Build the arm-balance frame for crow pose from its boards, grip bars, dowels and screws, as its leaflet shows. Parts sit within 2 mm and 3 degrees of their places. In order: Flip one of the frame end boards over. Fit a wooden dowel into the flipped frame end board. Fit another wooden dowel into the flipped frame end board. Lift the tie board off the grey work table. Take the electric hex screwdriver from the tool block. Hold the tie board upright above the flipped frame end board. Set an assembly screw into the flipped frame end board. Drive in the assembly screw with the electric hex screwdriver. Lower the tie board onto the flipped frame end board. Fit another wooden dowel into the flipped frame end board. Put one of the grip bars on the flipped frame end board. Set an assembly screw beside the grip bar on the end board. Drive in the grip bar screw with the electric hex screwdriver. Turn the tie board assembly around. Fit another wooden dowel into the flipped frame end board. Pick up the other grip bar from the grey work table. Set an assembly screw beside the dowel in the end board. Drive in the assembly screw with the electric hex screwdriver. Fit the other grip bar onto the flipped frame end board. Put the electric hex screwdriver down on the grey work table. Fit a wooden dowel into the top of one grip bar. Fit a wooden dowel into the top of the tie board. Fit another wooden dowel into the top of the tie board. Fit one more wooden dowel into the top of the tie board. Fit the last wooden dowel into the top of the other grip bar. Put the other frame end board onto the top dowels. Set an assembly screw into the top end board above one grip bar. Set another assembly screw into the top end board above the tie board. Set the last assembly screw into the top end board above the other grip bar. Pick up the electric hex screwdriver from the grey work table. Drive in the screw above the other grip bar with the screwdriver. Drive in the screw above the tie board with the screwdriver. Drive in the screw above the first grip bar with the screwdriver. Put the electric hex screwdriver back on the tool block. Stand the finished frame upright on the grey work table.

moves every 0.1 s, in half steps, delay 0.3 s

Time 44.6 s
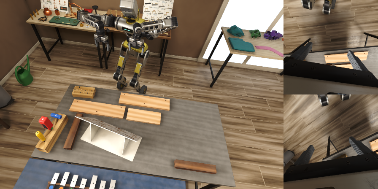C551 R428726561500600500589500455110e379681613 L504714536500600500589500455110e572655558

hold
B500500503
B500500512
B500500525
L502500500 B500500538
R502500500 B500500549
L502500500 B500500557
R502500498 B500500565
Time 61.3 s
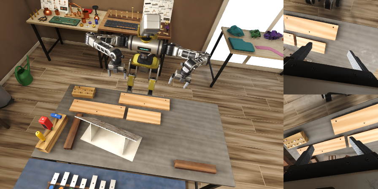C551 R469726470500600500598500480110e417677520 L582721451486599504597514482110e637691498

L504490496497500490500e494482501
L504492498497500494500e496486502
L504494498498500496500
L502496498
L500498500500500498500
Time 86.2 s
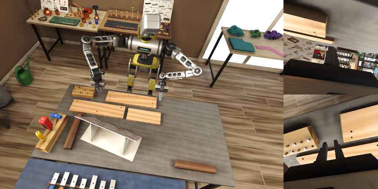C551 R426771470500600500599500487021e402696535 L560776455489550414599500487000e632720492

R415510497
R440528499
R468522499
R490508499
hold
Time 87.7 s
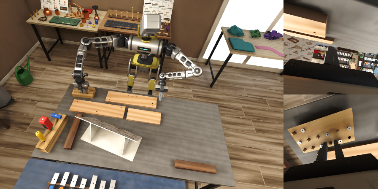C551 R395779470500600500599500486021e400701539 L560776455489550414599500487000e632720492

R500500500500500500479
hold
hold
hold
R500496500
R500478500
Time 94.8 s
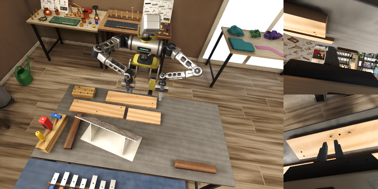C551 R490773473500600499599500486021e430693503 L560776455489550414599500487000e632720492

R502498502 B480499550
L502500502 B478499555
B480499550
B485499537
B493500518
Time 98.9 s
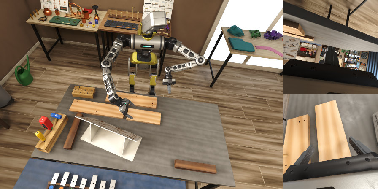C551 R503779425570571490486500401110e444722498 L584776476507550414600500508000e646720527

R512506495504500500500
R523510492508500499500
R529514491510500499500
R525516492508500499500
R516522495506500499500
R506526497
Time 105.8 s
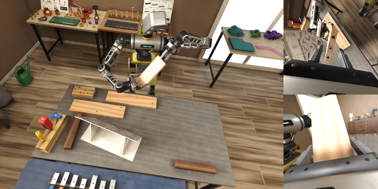C551 R523734478590492543543500410110e436747515 L553696492442577472569564533048e646681535

L469542485e484498475
L481524492
L492510497
L498504500
hold
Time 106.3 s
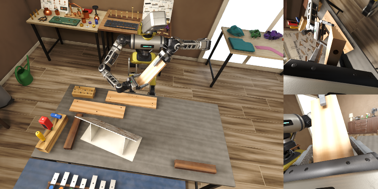C551 R523734478590492543543500410110e436747515 L542710487442577473569564533048e641680527

hold
L500498500500500500460
L500498500500500500460
L500500500498500500470
hold
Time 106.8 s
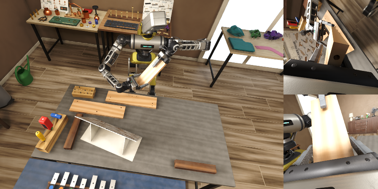C551 R523734478590492543543500410110e436747515 L541711487442577472569564533048e641680526

L500500500500500500500
hold
hold
R500498500500500500510
hold
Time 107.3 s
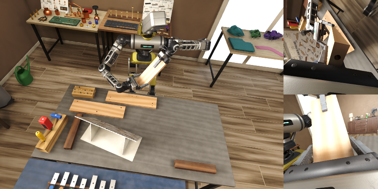C551 R523734478590492543543500410110e436747515 L541711487442576472569565532018e641680526

R496504500
R481526492
R460550481
R443570473 L506492501
R441574473
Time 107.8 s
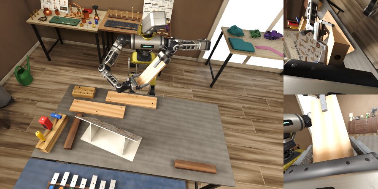C551 R523734478590492543543500410110e435747515 L541711487441576472569565532018e641680526

R443576473
R446572475
R465546485
R490516495
hold
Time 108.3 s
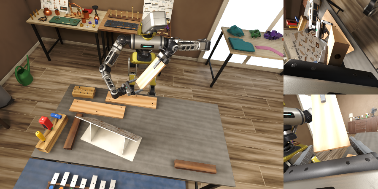C551 R512748472590490543543499410110e437750516 L541713487442577471569564533017e641680525

hold
R501466508
R499432516
R498418518
R499420516e479490510
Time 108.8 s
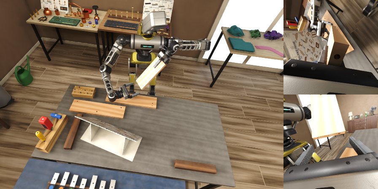C551 R508754470590491543543500410110e438750515 L542712487442577472570564533018e641680526

R499420516e484490505
R499426516e488492505
R499452510e496496502
hold
hold
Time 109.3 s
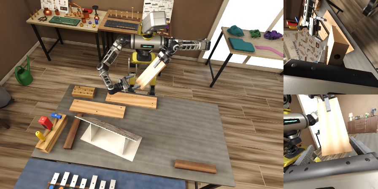C551 R508734475590492543543500410110e431747517 L542712487442577472570564533018e641680526

hold
B500500499
B500500493
B500500481
B500500468
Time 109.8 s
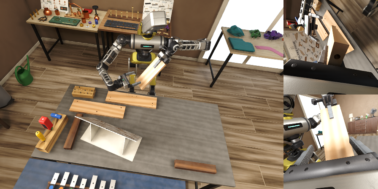C551 R508728476590492543543500410110e431746518 L542712487442577472570564533018e641680526

R498500500 L498498500 B500500456
R498500500500502500500 L498498500 B500500445
B500500436
L498496500 B500500430
B500500427
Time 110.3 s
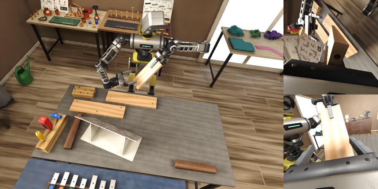C551 R499728478593492535535500406110e426746527 L533712486440577478572564526018e636680516

R500500502 B500500426
B500500427
B500500431
B500500438
B500500447
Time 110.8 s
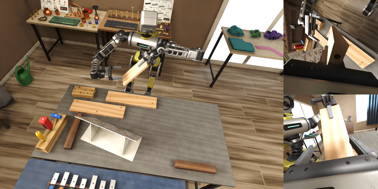C551 R473728489599492508508500400110e416746556 L509711488436577494577564506018e615679489

B500500457
L502498500 B500500469
B500500482
R502500498 B502500496
R502500498500498500500 L502498500 B510500511
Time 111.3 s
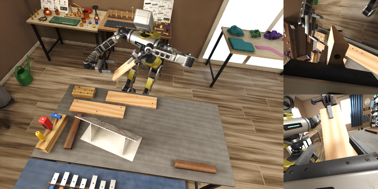C551 R455728504599492486486500401110e414746581 L489711494437577508576564489018e594679472

R502500498 B523501526
B536501540
L501500494 B547502552
R502500498 B555503561
B560504567
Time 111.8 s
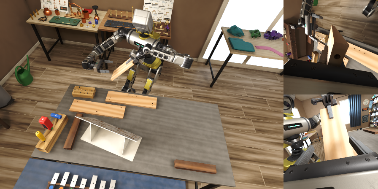C551 R453728500599492487487500401110e411746576 L488711491436577508576564489018e592679469

R502500498 B562504569
B561504568
B556503564
B549503556
B539502545
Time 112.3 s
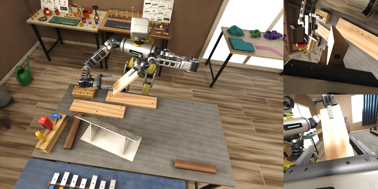C551 R459728457599492510510500401110e401746523 L495712456436577493576564507018e602680460

B528501531
L498496504 B515500517
R496498504 L496496504
hold
hold
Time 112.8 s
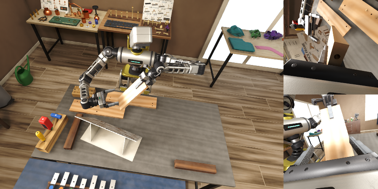C551 R472728425595492529529500404110e402746477 L507712430439577481574564522018e611680455

hold
hold
R500500500
hold
hold
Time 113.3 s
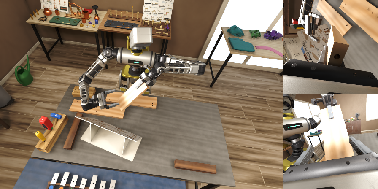C551 R472728424595492530530500405110e402746476 L507712430439577481573564523018e611680455

hold
R475500494487500509460 L500500500500500500500
R451500488474502518460
R441498487470504523474
R443498487470502523500
R442498485470502523500
R442500485470502523500
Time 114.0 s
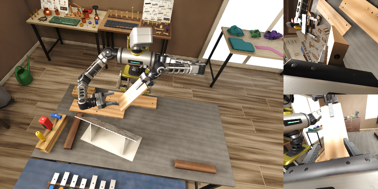C551 R467728422596501530530493405070e400743475 L507712430439577481574564523018e611679454

R442498485470502523500
R442498485470502523500
R442498485470502523500
R440498483470502523500
R440498483470502523500
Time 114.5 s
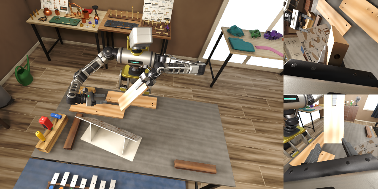C551 R451728418593529523531472409066e395733474 L507712430439577481574564523018e611679454

R440498483470502523500
R440496483470502523500
R440496481470502523500
R440496481470502523500
R440496481470502523500
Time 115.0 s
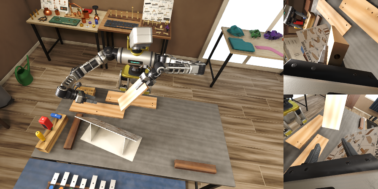C551 R435727414584553509537455419066e391726475 L507712430439577481574564523018e611679455

R440496481470502523500
R440496481472502523500
R438498481474500524500
R438502479476498528500
R440506479479496530500
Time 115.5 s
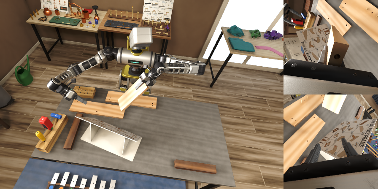C551 R418726409571570490547442433066e387720478 L507712430439577481574564523018e611679455

R440510479481494530500
R440512479483492532500
R440512479485490533500
R440512477487490535500e500478496
R440512477487492535500
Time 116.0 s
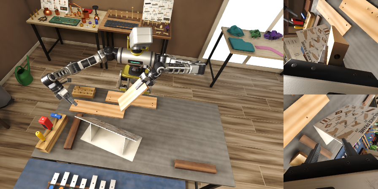C551 R401727403552582475564444448066e386716479 L507712430439577481574564523018e611679454

R438512477487492533500
R438512477487490533500
R440510477485490535500
R440510477485492535500
R440510477487492533500
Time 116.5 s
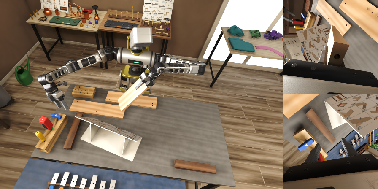C551 R384731397527591468584462461066e386711478 L507712430439577481574564523018e611679454

R440510477487492533500
R440508477485490535500
R442506479487490533500
R465504487492496519500
R490502495497500506500
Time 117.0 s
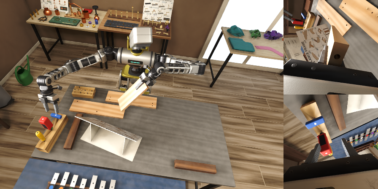C551 R368733391500590457595487472066e386711479 L507712430439577481574564523018e611679454

hold
hold
hold
R497520488
R494540476500498500500
